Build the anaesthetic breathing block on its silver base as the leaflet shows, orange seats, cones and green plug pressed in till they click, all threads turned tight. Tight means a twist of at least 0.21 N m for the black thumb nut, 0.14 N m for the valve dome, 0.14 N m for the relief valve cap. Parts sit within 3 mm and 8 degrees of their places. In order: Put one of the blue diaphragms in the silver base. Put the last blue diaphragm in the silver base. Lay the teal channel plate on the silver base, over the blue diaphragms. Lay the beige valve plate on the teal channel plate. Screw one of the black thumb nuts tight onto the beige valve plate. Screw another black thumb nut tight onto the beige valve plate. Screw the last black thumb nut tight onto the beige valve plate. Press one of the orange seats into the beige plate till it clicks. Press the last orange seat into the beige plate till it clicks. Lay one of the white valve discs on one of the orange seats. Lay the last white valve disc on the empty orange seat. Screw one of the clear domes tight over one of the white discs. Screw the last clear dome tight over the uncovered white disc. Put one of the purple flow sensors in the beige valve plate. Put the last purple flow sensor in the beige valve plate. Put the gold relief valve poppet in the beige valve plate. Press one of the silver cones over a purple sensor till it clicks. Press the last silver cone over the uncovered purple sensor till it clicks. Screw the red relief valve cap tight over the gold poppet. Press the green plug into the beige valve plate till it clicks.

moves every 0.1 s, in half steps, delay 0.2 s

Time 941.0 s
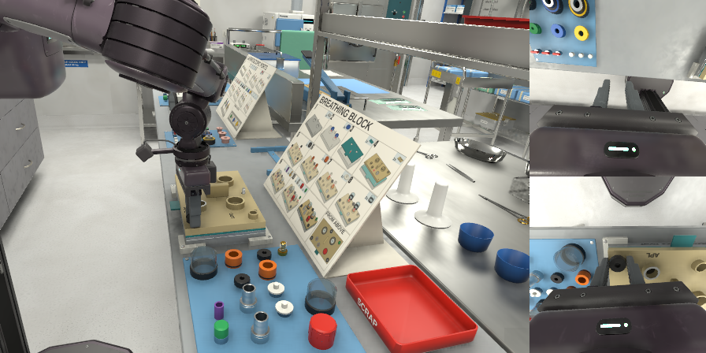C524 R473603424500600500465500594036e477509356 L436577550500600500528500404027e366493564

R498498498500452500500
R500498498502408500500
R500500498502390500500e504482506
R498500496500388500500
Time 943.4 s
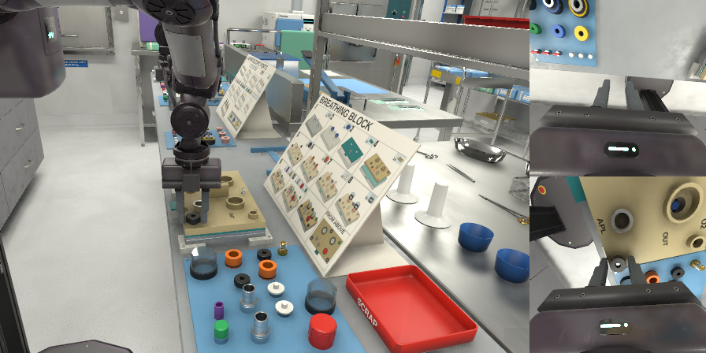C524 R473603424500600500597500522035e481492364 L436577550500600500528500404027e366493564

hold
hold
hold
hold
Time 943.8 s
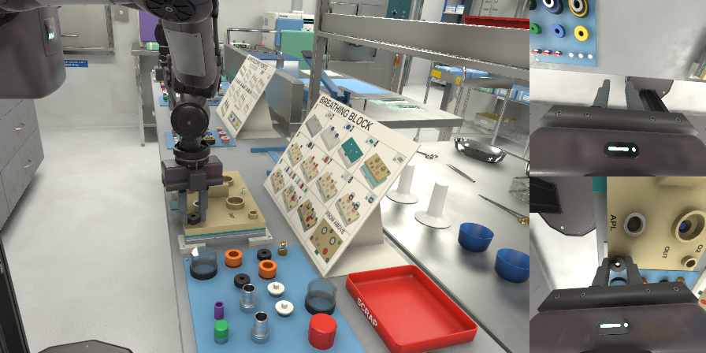C524 R474603425500600500592500540026e481491364 L436577550500600500528500404027e366493564

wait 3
R498500496
hold
hold
R498500496500548500500
R498500496500596500500
R496500496500612500500
R496500496500614500500
R496500496500614500500
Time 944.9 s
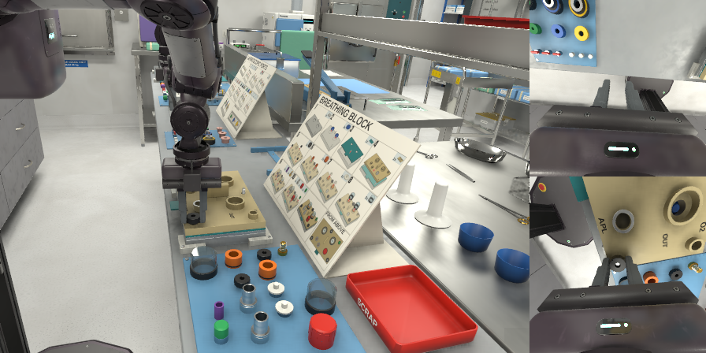C524 R474603425500600500600500505026e480494362 L436577550500600500528500404027e366493564

R496500496500612500500e498520494
R496500496500612500500
R496500496500614500500
R496500496500614500500
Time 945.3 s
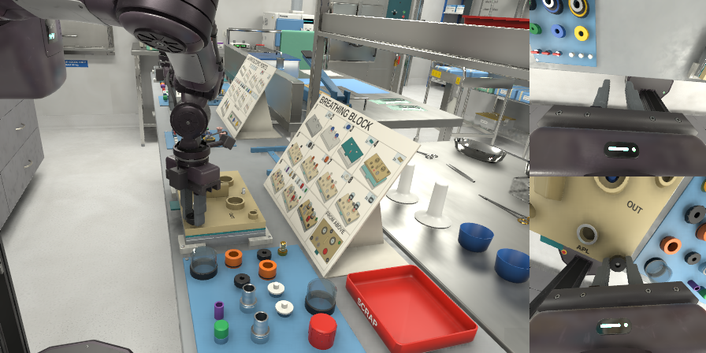C524 R474603424500600500569500427026e480499359 L436577550500600500528500404027e366493564

R496500496500612500500e498516494
R496500496500612502500
R496500496500614502500
R496500498500614500500
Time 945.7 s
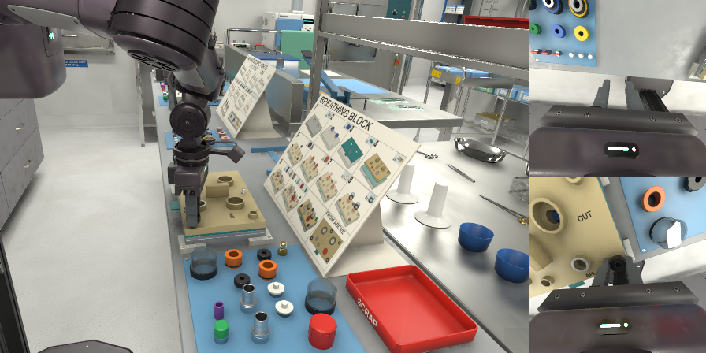C524 R474603424500600500489500401026e479503357 L436577550500600500528500404027e366493564

R496500498500612500500e496518498
R496500498500612500500e500504502
R496500498500614500500e504492504
R496500498500614500500
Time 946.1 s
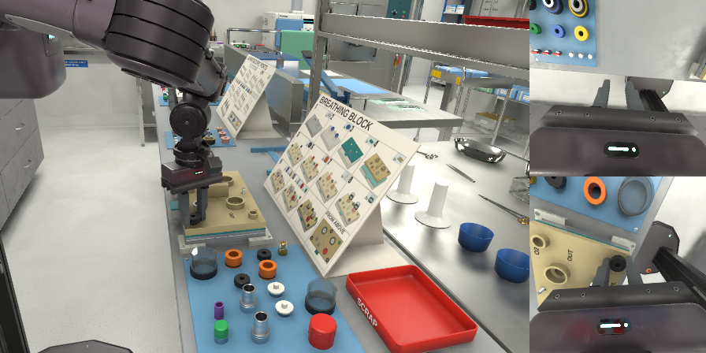C524 R474603424500600500417500444026e477508356 L436577550500600500528500404027e366493564

R496500498500612500500e498510498
R496500498500612500500e502496502
R496500498500614500500
R498500498500612500500e498510496
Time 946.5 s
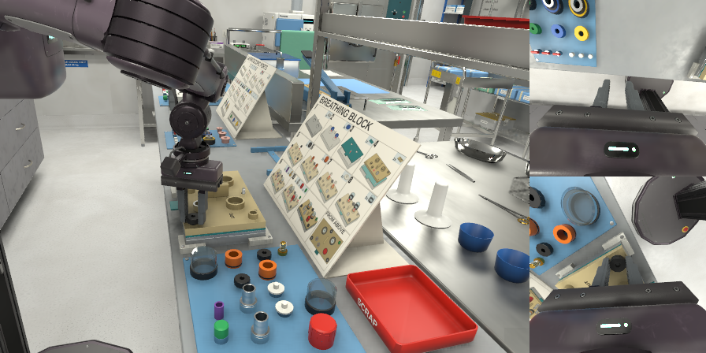C524 R474603424500600500404500527026e477508356 L436577550500600500528500404027e366493564

R498500498500604500510
R498500498500564500508
R498500498500522500500
hold
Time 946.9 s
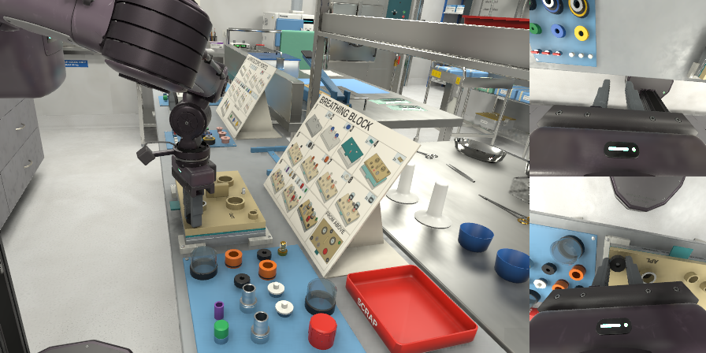C524 R473603424500600500456500590026e477509355 L436577550500600500528500404027e366493564

hold
hold
R498500496500492500500
R498500496500452500500
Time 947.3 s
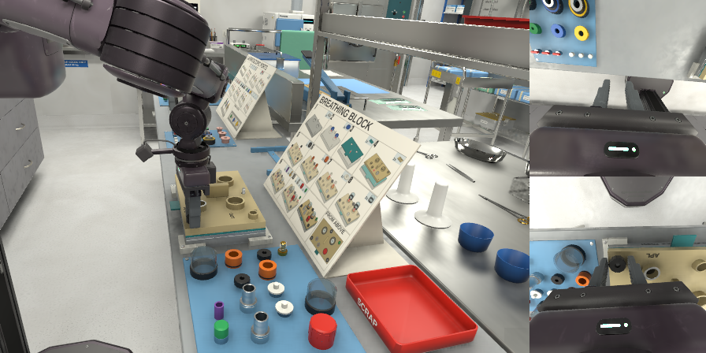C524 R473603424500600500465500594034e477510355 L436577550500600500528500404027e366493564

R500498498502408500500e504486506
R500498500502390500500
R498498498500388498500
R498498498500388498500e506480510
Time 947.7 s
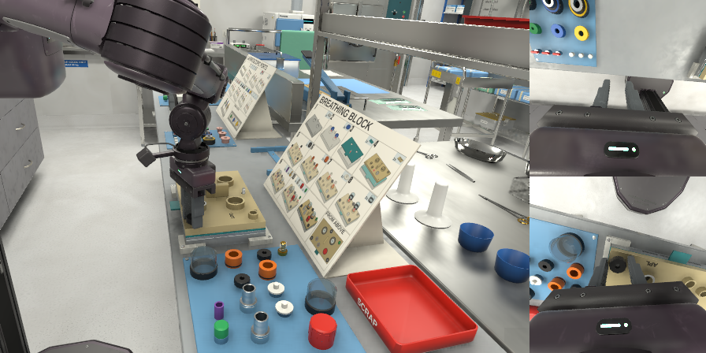C524 R473603424500600500434500575034e477508355 L436577550500600500528500404027e366493564

R500498498500388500500
R500500498500388500500e506478510
R498500498500388500500
R498498498500388500500
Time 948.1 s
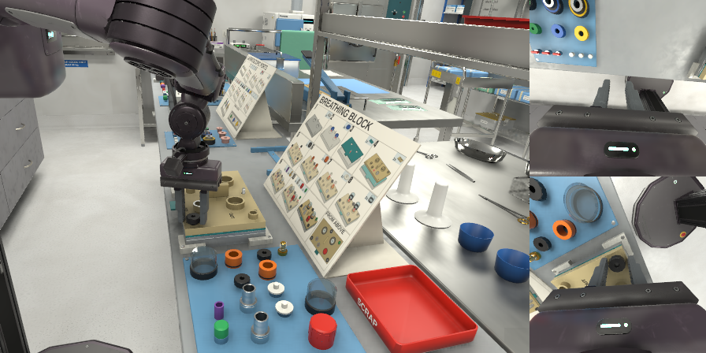C524 R473603424500600500400500498034e478504357 L436577550500600500528500404027e366493564

R498498496500388500500e505480512
R498500496500388500500
R500498498500388500500
R500498498500388500500e507476514
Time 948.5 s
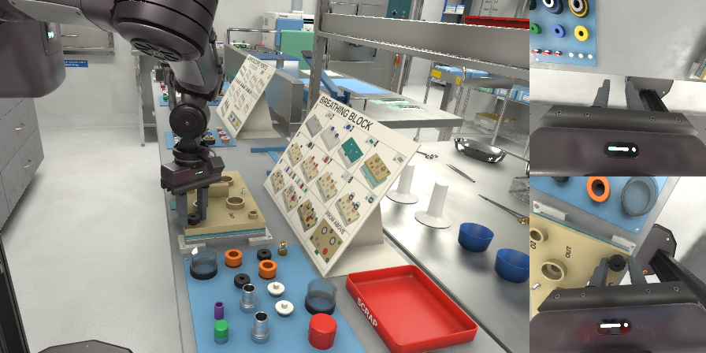C524 R473603424500600500436500423034e480500359 L436577550500600500528500404027e366493564

R498500498502388500500
R498500498502388500500
R498498496500388500500e503472518
R500498498500388500500e503486512 Le506498502
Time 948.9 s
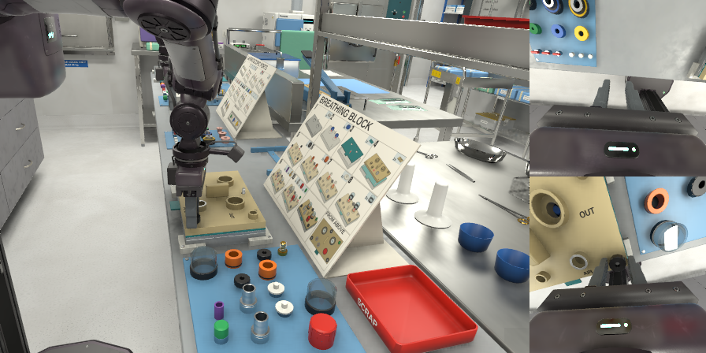C524 R473603424500600500518500402034e480495361 L436577550500600500528500404027e366493564

R500498498500388500500
R500500496500388500500e500502500
R498500496500388500500e500506498 Le506500502
R498498498500388500500
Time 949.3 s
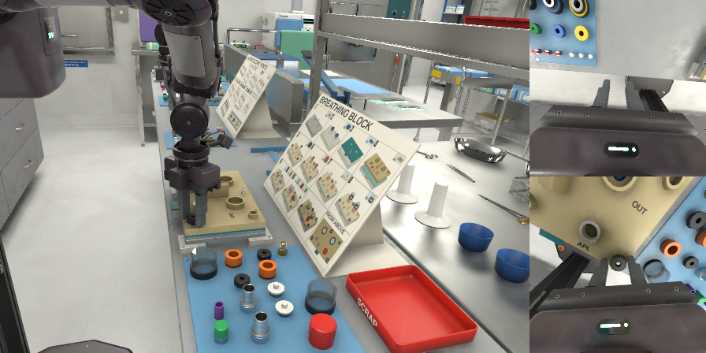C524 R473603424500600500586500450034e481491364 L436577550500600500528500404027e366493564

R500498500502396500465e500504500
R498500498500436500500
R498498496500478500500
hold
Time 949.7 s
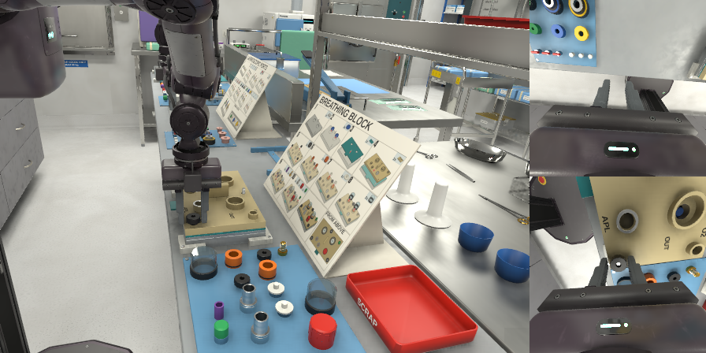C524 R473603424500600500597500522034e481492363 L436577550500600500528500404027e366494564

hold
hold
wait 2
R496500496500548500500
R496500496500596500500
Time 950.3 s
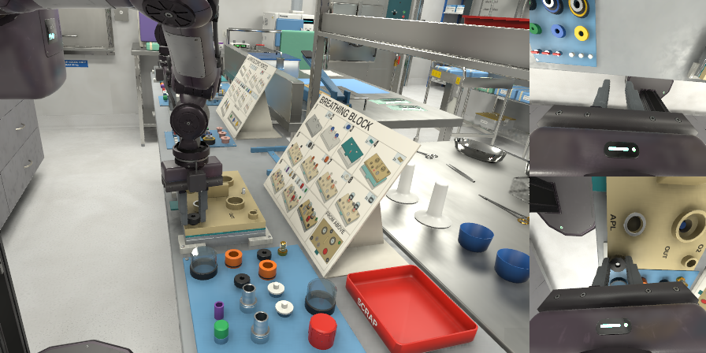C524 R474603424500600500592500540026e481492363 L436577550500600500528500404027e366494564

R496500496500612502500
R496500496500614500500
R496500496500614500500
R496500496500614500500e498518492
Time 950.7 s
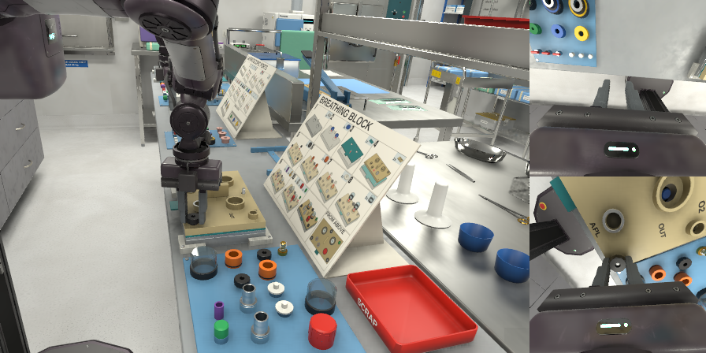C524 R474603424500600500599500484026e480496361 L436577550500600500528500404027e366494564

R496500496500614500500
R496500496500614500500
R496500496500614500500
R496500496500614500500e496520494
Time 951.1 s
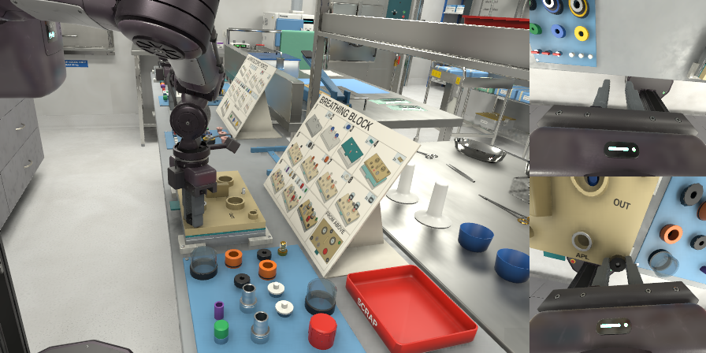C524 R474603424500600500552500415026e479501359 L436577550500600500528500404027e366493564

R496500496500614500500
R496500496500616500500
R496500496500614500500e496518494
R496500496500614500500
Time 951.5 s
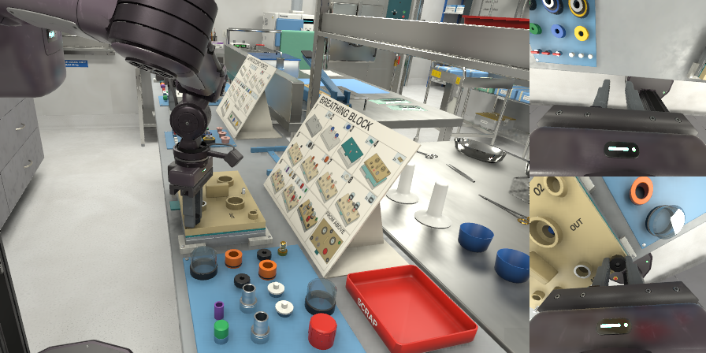C524 R474603424500600500469500405026e478506357 L436577550500600500528500404027e366493564

R496500496500614500500e502496502
R496500496500614500500
R496500498500614500500e498510498
R496500498500614500500e502496504
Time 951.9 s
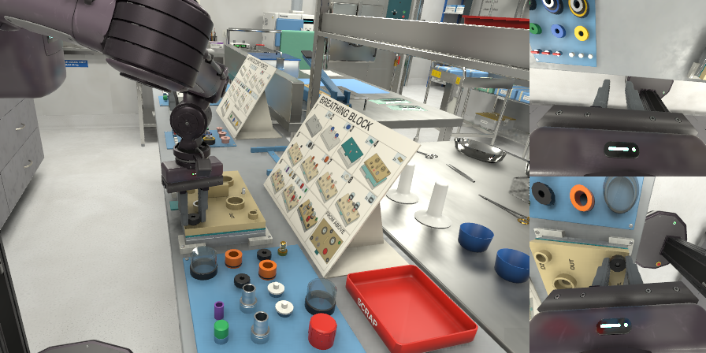C524 R474603424500600500407500463026e478508356 L436577550500600500528500404027e366493564

R496500496500614500500
R496500496500614500500e498508498
R496500496500614500500
R496500496500606500510
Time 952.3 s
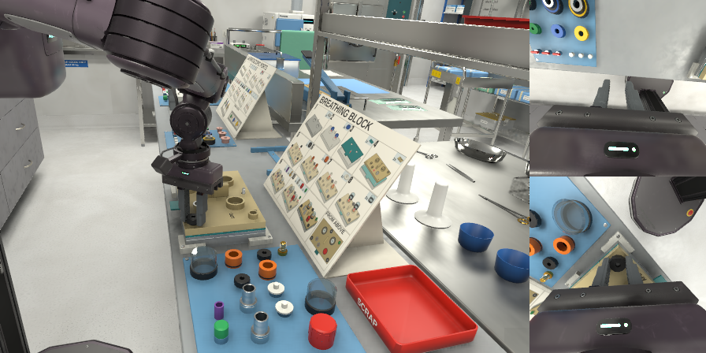C524 R474603424500600500412500547026e477508355 L436577550500600500528500404027e366493564

R496500496500564500508
R496500496500522500500
hold
R498500498
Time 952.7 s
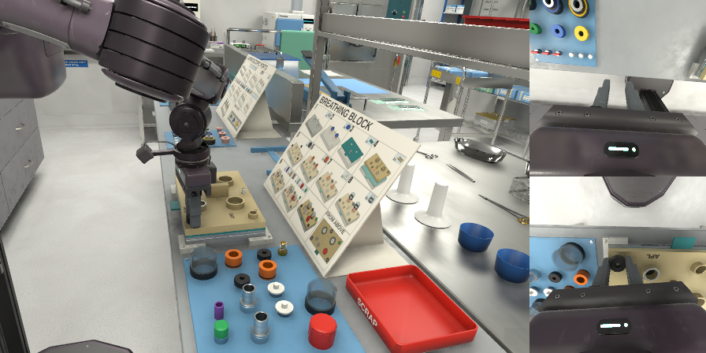C524 R474603424500600500464500593026e476511354 L436577550500600500528500404027e366494564

hold
R500498498500492500500
R500498498500452500500e504490508
R500500498500408500500
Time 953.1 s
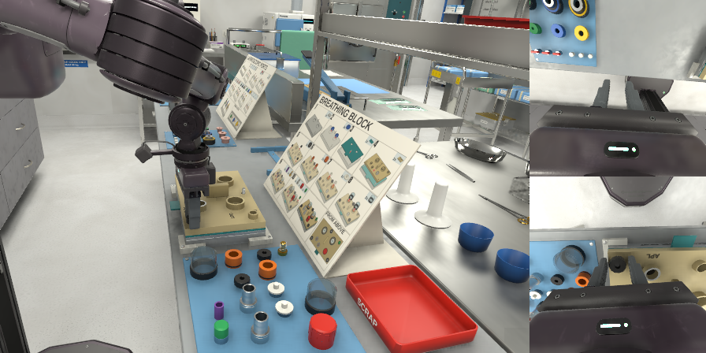C524 R473603424500600500465500594036e476511354 L436577550500600500528500404027e366493564

R500498498500390500500e508478508
R498498498500388500500
R498498498500386500500
R498500498502386500500
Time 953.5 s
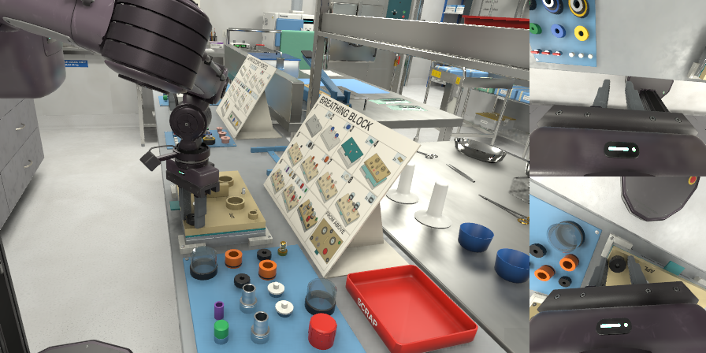C524 R473603424499600500419500559034e477508356 L436577550500600500528500404027e366494564

R498500498502388500500e504480508
R498498496500388500500
R500498498500386498500
R500500498500386498500e507478514
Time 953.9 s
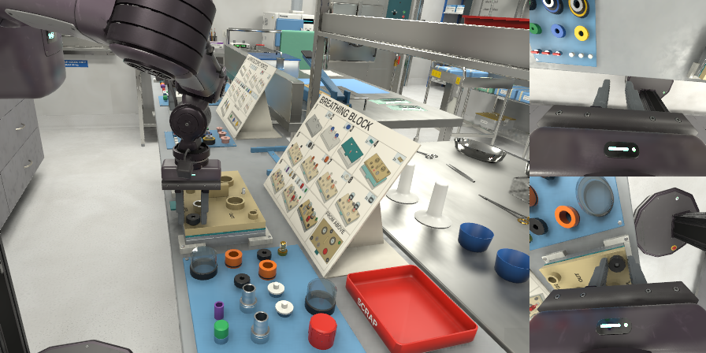C524 R473603424499600500403499476034e478504357 L436577550500600500528500404027e366493564

R498500498500388500500
R498498498500388500500
R500498496500386500500e505476512
R500498496500386500500
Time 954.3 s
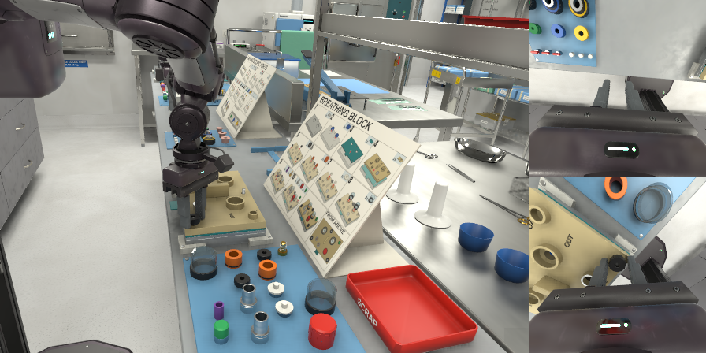C524 R473603424500600500456500410034e480500360 L436577550500600500528500404027e366493564

R498500498500388500500
R498500498500388502500e503480512
R500498498502386500500 Le504496500
R498498498502386500500e500494502
